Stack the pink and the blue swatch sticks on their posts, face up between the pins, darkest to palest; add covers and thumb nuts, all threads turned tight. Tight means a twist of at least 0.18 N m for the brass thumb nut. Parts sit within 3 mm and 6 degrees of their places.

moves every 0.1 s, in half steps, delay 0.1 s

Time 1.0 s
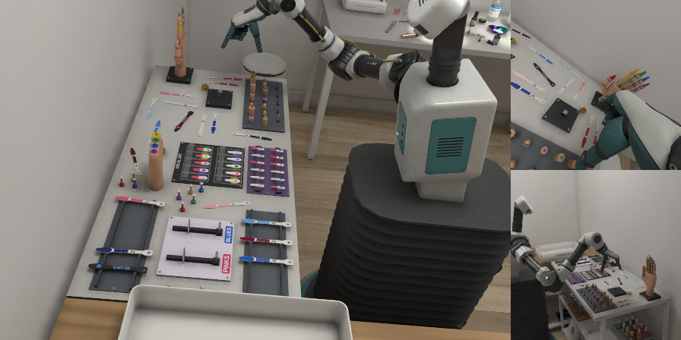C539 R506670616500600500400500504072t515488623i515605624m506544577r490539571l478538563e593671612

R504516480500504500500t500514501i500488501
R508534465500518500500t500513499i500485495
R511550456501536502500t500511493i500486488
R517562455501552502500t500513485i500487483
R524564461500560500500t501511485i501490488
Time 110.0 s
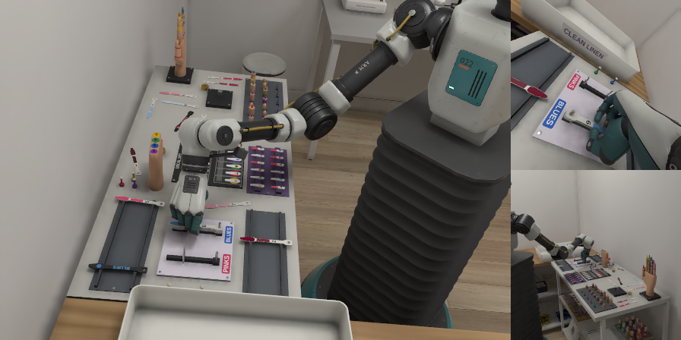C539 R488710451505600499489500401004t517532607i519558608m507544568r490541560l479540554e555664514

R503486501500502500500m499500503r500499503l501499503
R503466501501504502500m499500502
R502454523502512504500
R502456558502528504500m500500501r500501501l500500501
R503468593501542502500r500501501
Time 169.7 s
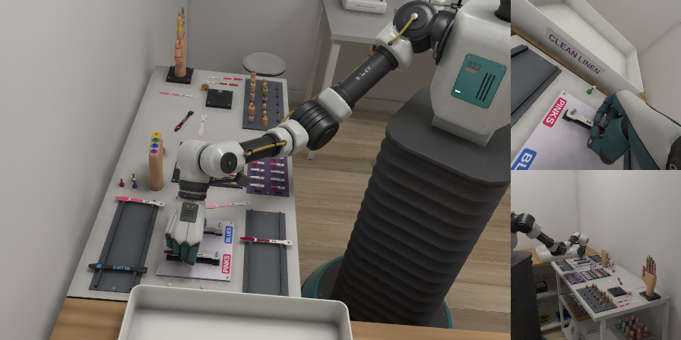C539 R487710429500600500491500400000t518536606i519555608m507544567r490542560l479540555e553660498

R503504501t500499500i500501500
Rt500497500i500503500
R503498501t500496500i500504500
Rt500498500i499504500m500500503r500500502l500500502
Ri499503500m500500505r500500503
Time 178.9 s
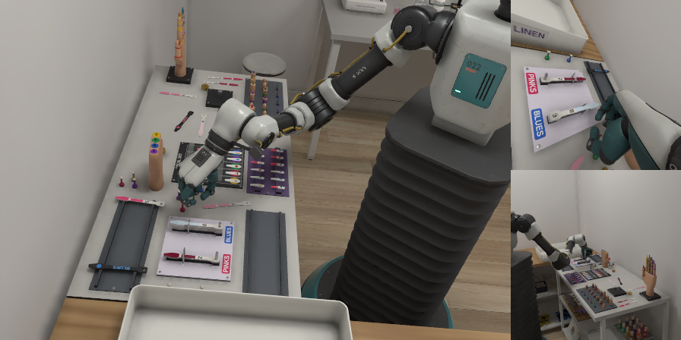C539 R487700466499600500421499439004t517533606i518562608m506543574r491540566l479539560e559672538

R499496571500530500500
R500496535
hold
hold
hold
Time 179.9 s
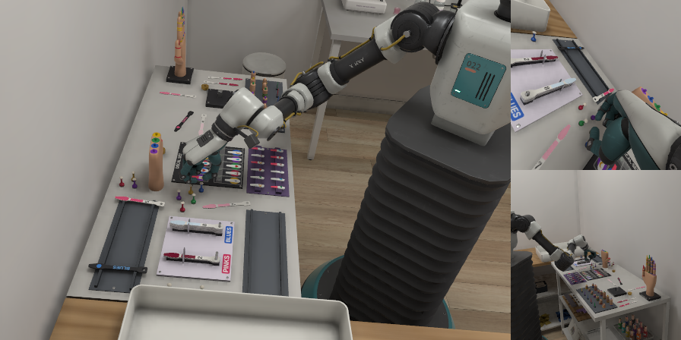C539 R486700481499600500409499459004t517533606i518562608m506543574r491540566l479539560e559667554

B494492451
B491490440
B490489432
B490489430
B491489434
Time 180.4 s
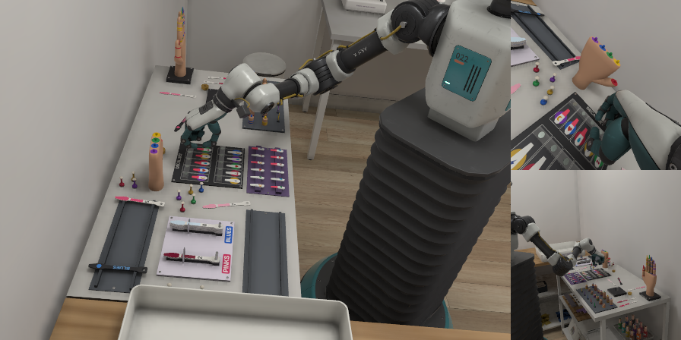C539 R483700521499600500402499478004t517533606i518562608m506543574r491540566l479539560e568666574

B492490441
B494492454
B496495470
B498498487
hold
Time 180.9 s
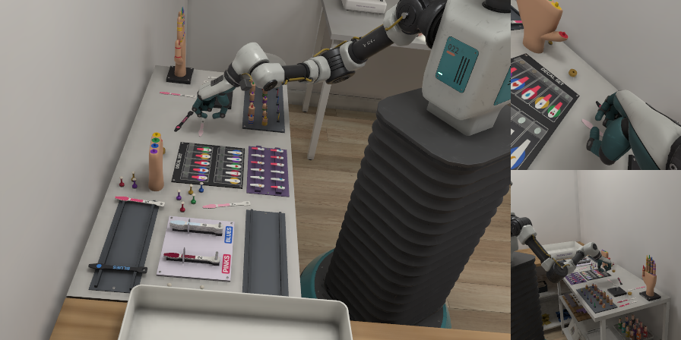C539 R487700554499600500400499495004t517533606i518562608m506543574r491540566l479539560e581667594

hold
hold
hold
hold
hold
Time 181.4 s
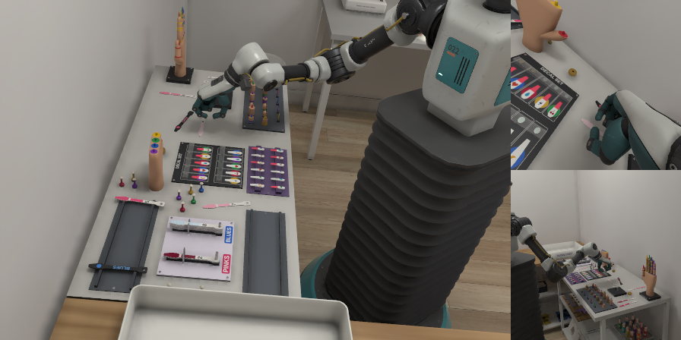C539 R487700553499600500400499495004t517533606i518562608m506543574r491540566l479539560e581667594

hold
hold
R503498531500512500500
R505498568500528500500
R507498602500546500500
R508498615500558500500
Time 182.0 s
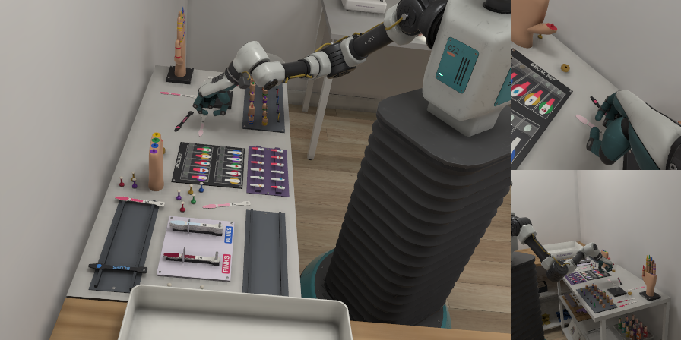C539 R487700560500600500400500504004t517533606i518562608m506543574r491540566l479539560e582662600

R507498622500568500500
R506496620500572500500
R506498616500574500500
R507498613502576499500
R507498613502576499500
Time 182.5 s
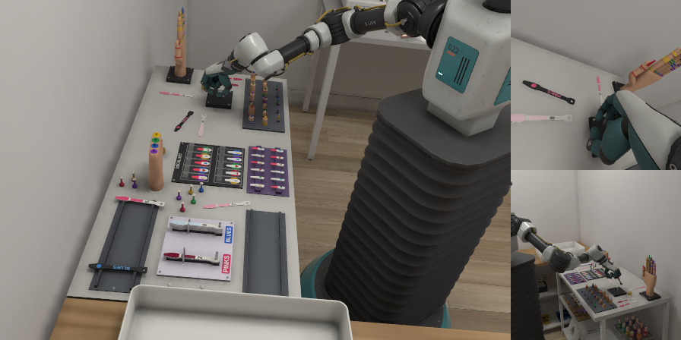C539 R489700590500600500418500558004t517533606i518562608m506543574r491540566l479539560e580642616

R507496613500574500500
R507498618500574500500
R508498619500572500500
R509504617502566499500
R508512604502554499500
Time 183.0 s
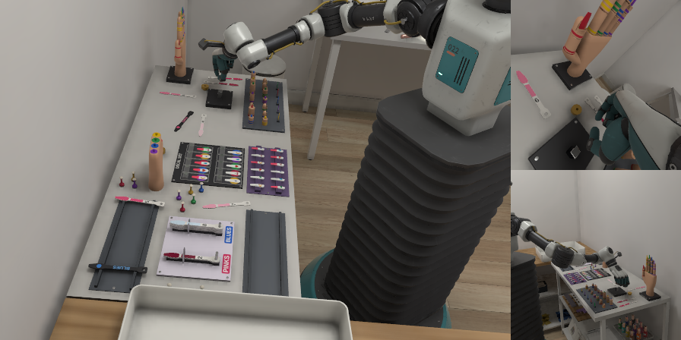C539 R490701620500600500471500596004t517533606i518562608m506543574r491540566l479539560e576638616

R507528565500538500500
R507538525500522500500
R504528500
R502510495503502501500
hold
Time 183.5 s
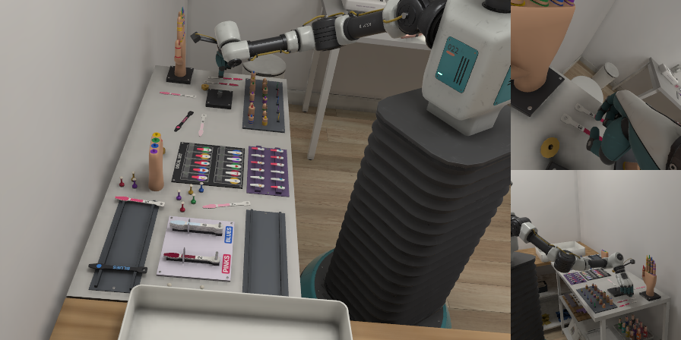C539 R491708635500600499501501600004t517533606i518562608m506543574r491540566l479539560e573648607

hold
hold
R504496498
R504498498
R503512497
R504526494
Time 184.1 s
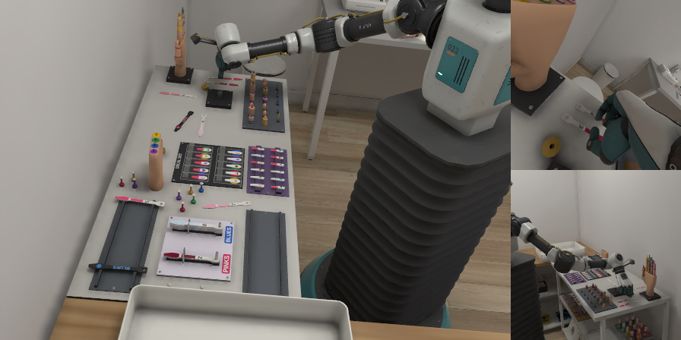C539 R491708635500600500501500600004t517533606i518562608m506543574r491540566l479539560e573649607

R504532494499500498500
R503526497
R504520498
R502512499
R502504499
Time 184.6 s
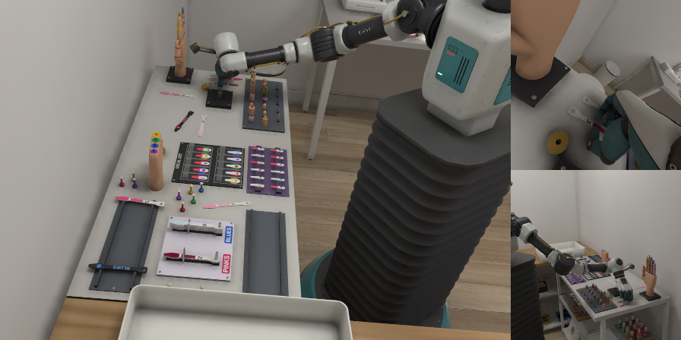C539 R491716634501600500501500600004t517533606i518561608m506543574r491540566l479539560e572654602

hold
hold
Rt500504500i500495500
hold
hold
Rt500502500i500496500
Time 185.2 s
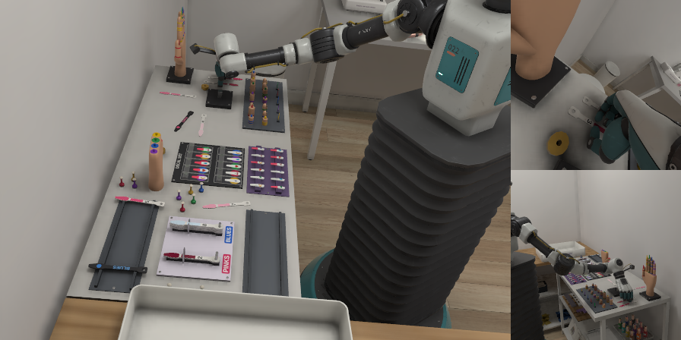C539 R491716634500600500501500600000t517536606i518558607m506543574r491540566l479539560e572654601

Ri500496500
Rt500498500i500499500
Rt500500498i500499499m500500498r499501498l500500498
Rm500500497r500500497
Rt501503499i501497499m500500497l500500497
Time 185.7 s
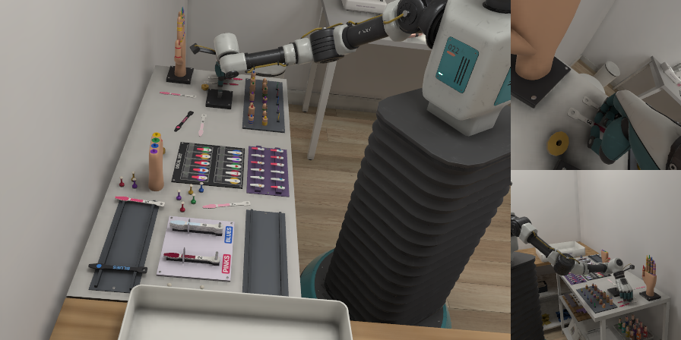C539 R491716634500600500501500600000t517536606i519556607m506543574r490540565l479539559e572654601

Rm500500497r500500497
Ri500497500m500500497l500501498
Rr500501498l500501498
Ri500497499m500501498r500501498
R504500498m500501498l500501498
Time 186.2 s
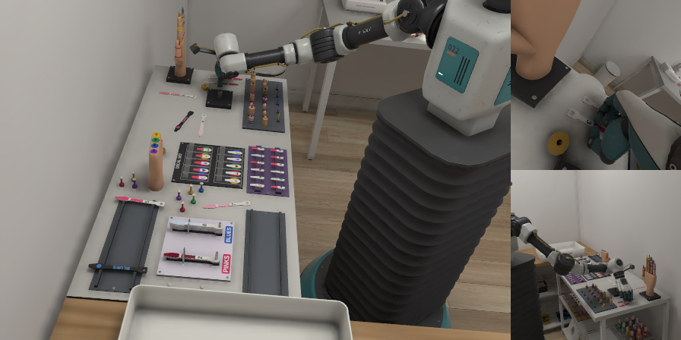C539 R491716634500600500501500600000t517536606i519555607m506543569r490540561l479540555e572654601

Rt500504498m500501498r499501498
Rm500500498
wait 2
R504478498500496500500
R504454494500490500500
R501426473501476502500
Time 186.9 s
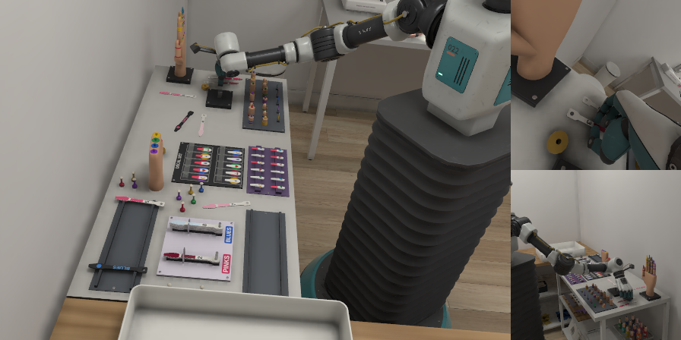C539 R491714634500600500499500600000t517536606i519555608m507544566r490542559l478541553e572654602

R500418441500462500500
R501438405499448498500
R501466381499438498500
R500488370497430499500
R498494369497426499500
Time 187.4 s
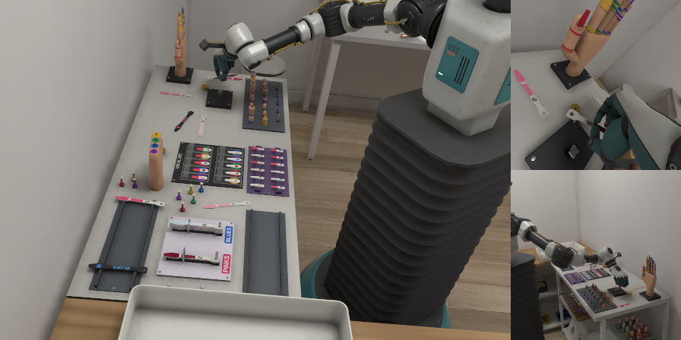C539 R491701614500600501460499592000t517536606i519556608m507544566r490542559l478541553e577638617

R497494372498424501500
R496496375498426501500
R496496375500426500500
R495496373500424500500
R495494373498426501500
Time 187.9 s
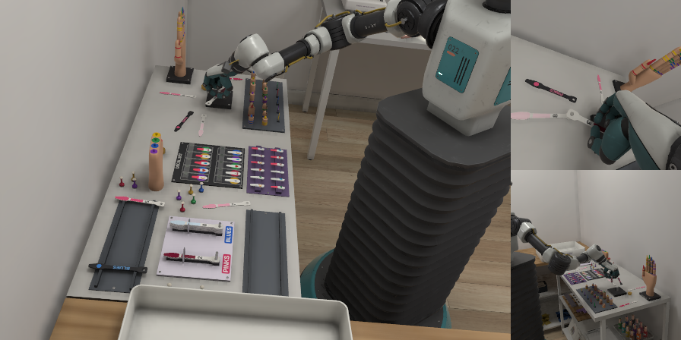C539 R490700582501600501412500548000t517536606i519556608m507544566r490542559l478541553e581647614

R495494373498430501500
R497496372498434501500
R497496372500438500500
R497496383500450500500
R497496402500464500500
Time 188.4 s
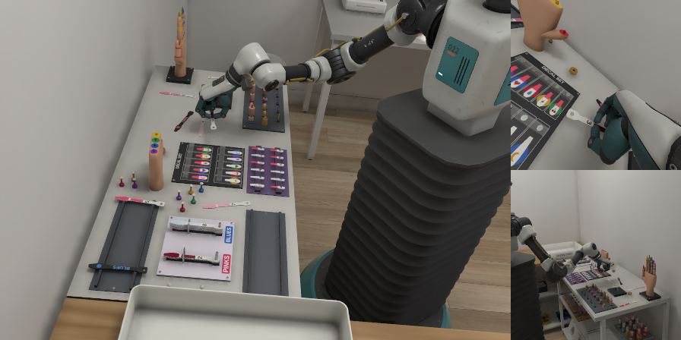C539 R488700550500600500400500491000t517536606i519556608m507544566r490542559l478541553e582667594

R500496443500480500500
R501496478
hold
hold
hold
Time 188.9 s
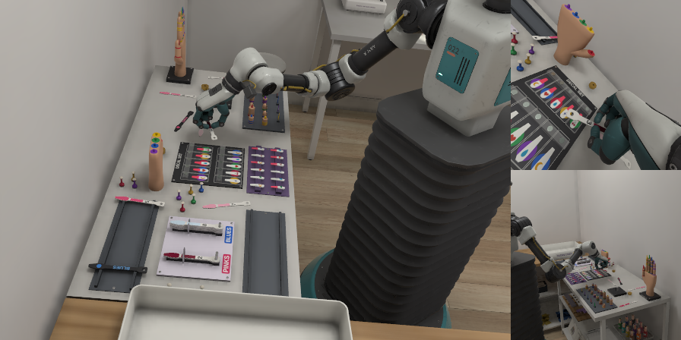C539 R488700540501600500402501479000t517536606i519556608m507544566r490542559l478541553e580673581

B502502505
B506509518
B511518536
B516526552
B518531560
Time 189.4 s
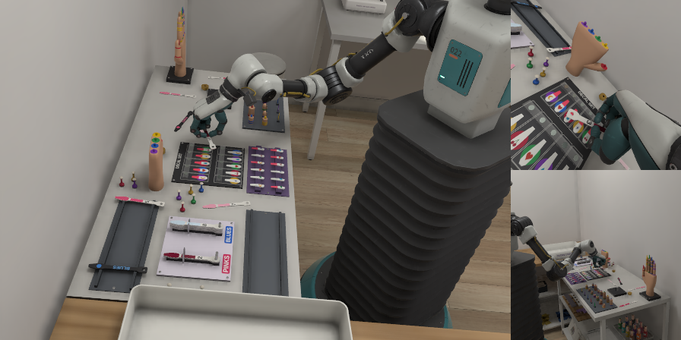C539 R487699524500600500404500472000t517536606i519556608m507544566r490542559l478541553e577673573

B518531559
B516526551
B511518536
B505508518
hold
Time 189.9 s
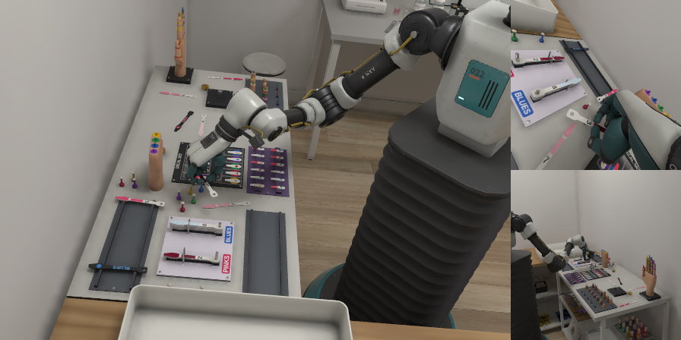C539 R489700478501600501410501456000t517536606i519556608m507544566r490542559l478541553e568673543

hold
hold
hold
hold
hold
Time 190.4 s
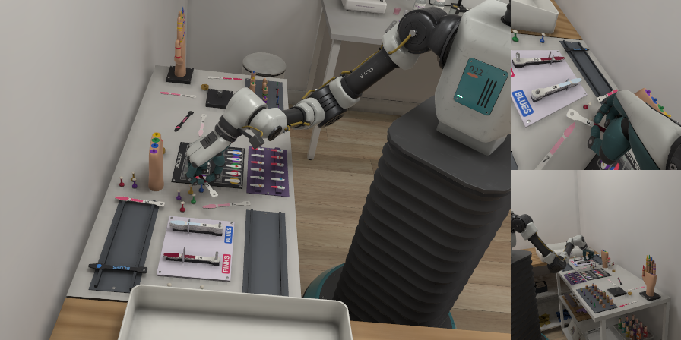C539 R489700480501600500410501456000t517536606i519556608m507544566r490542559l478541553e568673542

hold
hold
R501498473500488500500
R502498442500474500500
R502498411500458500500
